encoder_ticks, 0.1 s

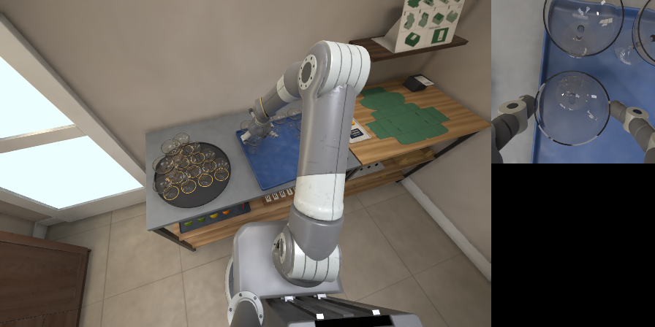R joints 8 39 15 106 -19 27 75, 660 65 113, 24 10 -97, 37 -93 0, 87, tips 0 -57 176, 30 124 157, 0 53 178, -30 121 160. Torso joints 862. Camera 10 153 858, 55 -3 -84, -5 -100 0
2142,2488,2224,3248,1836,2350,2898,87,0,-57,176,30,124,157,0,53,178,-30,121,160,862

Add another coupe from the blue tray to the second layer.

2142,2488,2223,3249,1837,2348,2900,69,0,-55,176,30,125,157,0,47,178,-30,124,157,862
